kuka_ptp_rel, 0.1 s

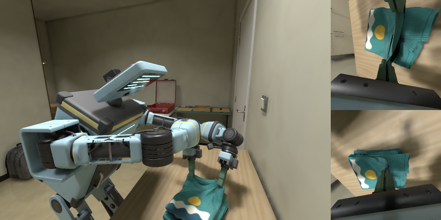R joints 123 -5 -98 80 -89 98 96, 468 53 907, 5 -26 -96, 21 95 -25, 2. L joints 103 15 -68 58 105 -85 -160, 594 20 907, -24 -57 -79, 26 74 -62, 3. Torso joints 390. Base. Camera 553 -599 1346, -30 93 -20, 95 30 -2

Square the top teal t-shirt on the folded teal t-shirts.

R: PTP_REL {A1 -0.29, A2 -0.27, A3 -0.21, A4 -0.31, A5 -0.21, A6 -0.23, A7 0.00}
R: GRIP(0.9)
L: PTP_REL {A1 -0.38, A2 0.15, A3 0.26, A4 -0.23, A5 0.12, A6 0.17, A7 -0.69}
L: GRIP(4.9)
